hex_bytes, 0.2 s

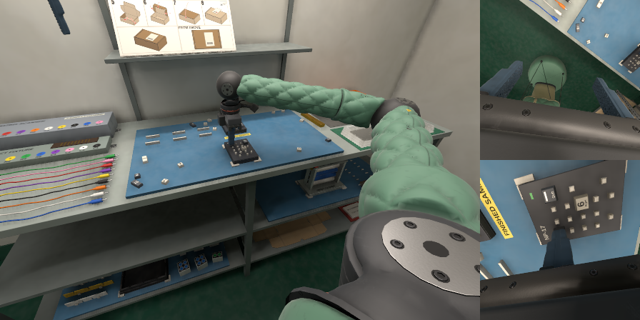R -33 404 664, 0 100 1, 31 1 -95, 0. L -351 23 378, 0 100 0, 77 0 64, 110. Base. Camera 460, 0 60 80, 100 0 0

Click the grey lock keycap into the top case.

8037EE750800800800FFF810809809800800800000800800800
